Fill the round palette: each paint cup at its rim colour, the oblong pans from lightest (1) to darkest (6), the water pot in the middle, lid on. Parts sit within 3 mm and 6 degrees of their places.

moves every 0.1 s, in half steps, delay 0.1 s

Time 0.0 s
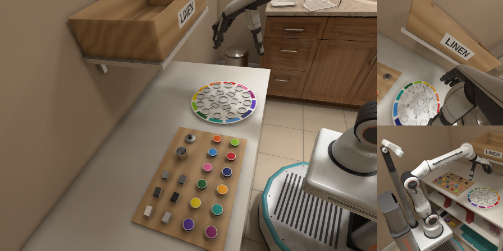C546 R533590425500600500415500552136t521485675i530648677m506649678r482650673l460647646e646544353

hold
Ri499500500m500498500
Ri497500500m500473498r500485502l500497502
Ri494500500m501437479r501441491l502469509
Ri493500499m502424446r502417458l509424494
Rm503447440r503432425l510415454
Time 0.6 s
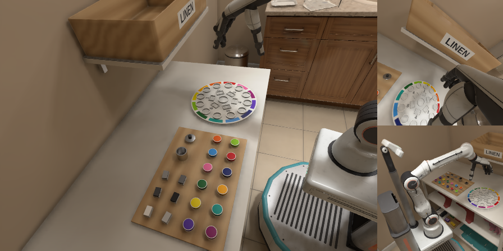C546 R533590425500600500415500552117t521484675i525648677m506598665r483605669l462624654e646544353

Rm502479459r502471436l506448436
Rm501496485r501495468l501487452
R500500500m500499491l500502483
Ri500501500m500500493r501500497l501502492
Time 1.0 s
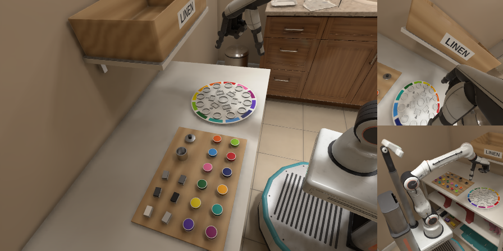C546 R533590425500600500415500552097t521484675i522643678m509562612r485557596l469554590e646544353

R499504494500498500500t500506501i500496500
R495510482500496500500t500511501i500490500
R486518464500492500500t500514501i500488500
R478526448500488500500t500513500i500489500
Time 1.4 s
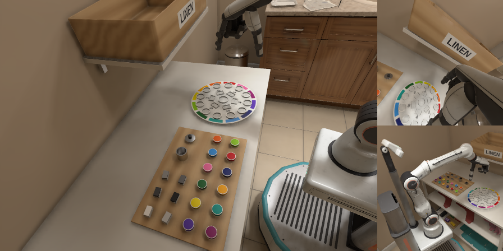C546 R532592422500600500413501550084t522493676i522635678m509562605r486557594l470555585e648544353

R473536433500484500500t500512500i500488500
R468544420499482503500t500512500i500488500
R466546412499482503500t500512500i500489500
R465546410498484501500t500511500i500489500
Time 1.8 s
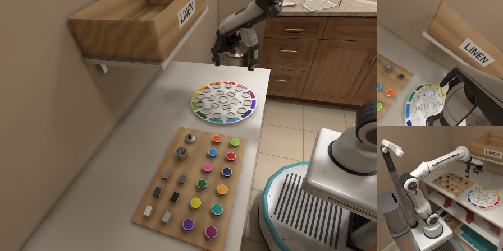C546 R525601407500600500408500539060t522509677i522619678m509562605r486557594l470555585e651545354

R465544408498484501500t500510500i500495500
R464544406498482501500t500503500i500496500
R463542409498482501500t500503500
R464542411496482502500t500503500
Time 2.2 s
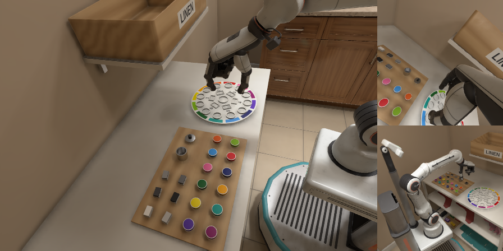C546 R518610387501600501404501527046t522519677i522611678m509562605r486557594l470555585e650544358

R463542409496482502500i500496500m500500499l500500499
R465540410497482504500i500499500m500500501l500500499
R465540408497482504500m500500501l501500500
R465540408496482502500l500500501
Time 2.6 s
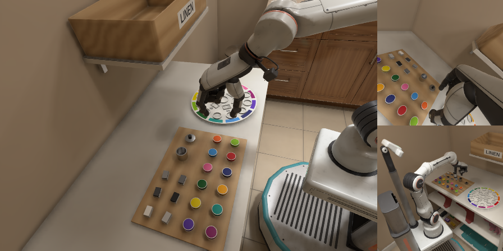C546 R510619367500600501401500514042t522522677i522609678m509562605r486557594l470555584e645543361

R463540409496482502500
R463540409496482502500
R464538411496484502500
R463536409496484502500
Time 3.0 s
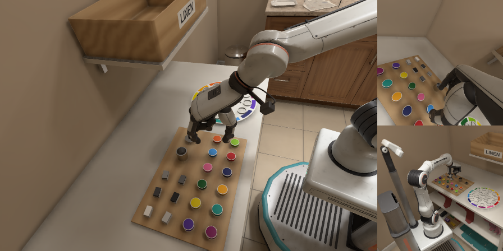C546 R502628347501600500400501501042t522522677i522610678m509562606r486557594l469555585e634543362

R463536409497482504500
R463534409497482504500
R467532413498482501500
R471528425498484501500
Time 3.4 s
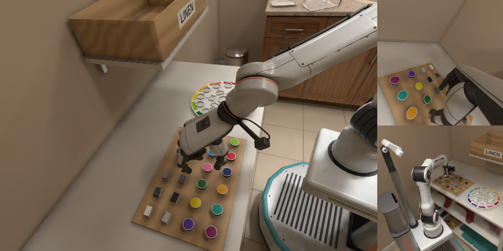C546 R494636328500600501401500488042t522522677i522610678m509562606r486557594l469555585e621544358

R477524442496486502500
R482522455496488502500
R486522469497492504500
R491526482496496502500
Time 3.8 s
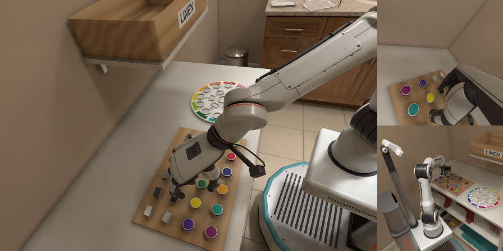C546 R489642315501600501402501478042t522522677i522610678m509562606r486557594l469555585e614545355

R495518491
hold
hold
hold
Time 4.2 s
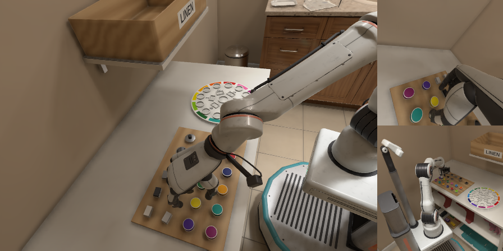C546 R488645313500600499403500477042t522522677i522610678m509562606r486557594l469555585e612546355

hold
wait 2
R504496503
hold
hold
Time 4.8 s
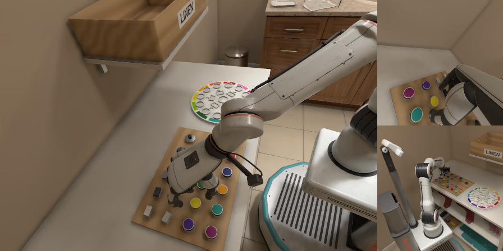C546 R488645314500600499403500477042t522522677i522610678m509562606r486557594l469555585e613546355

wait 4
R503516501t500506500i500494500
R503532501t500512500i500489500
R502532499t500512500i500488500
R500518500t499511500i499487500
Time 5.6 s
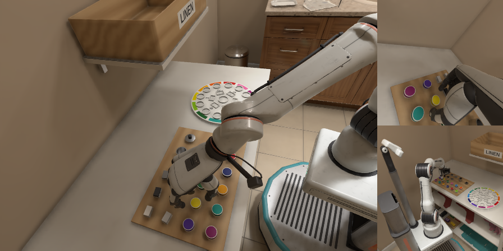C546 R488650314500600499403500477030t522531677i522602678m509562606r486557594l469555585e611546354

Rt500510500i500488500
Rt500510500i500493500
R503498501t500501500i500496499m500500499l501500499
Rt500503499i500493498m500500498r499501498l501500498
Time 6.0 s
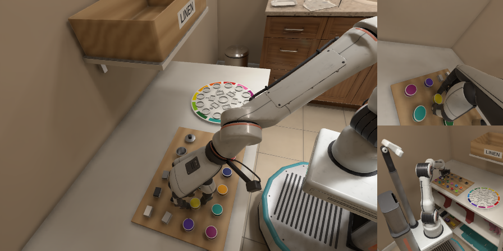C546 R488651313500600499403500477014t521541677i522591679m509562606r486557594l470555585e610546354

Rt501506498i501489497m500499495r500500496l501500496
R501492502t501509497r500500496
R501484502t501511497i502490497m500500495r500500496l501501496
R503470501m500500495r500500496l501501496
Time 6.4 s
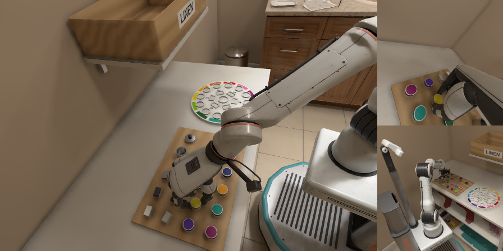C546 R488650314500600499403500477013t521540676i522588678m509561601r486557590l470556581e611546355

R504462503r500500496
R503460514501502502500i501490498m500500496r500501496l500501497
R502466530501506502500m500500496r500501496l500501497
R503474550500510500500
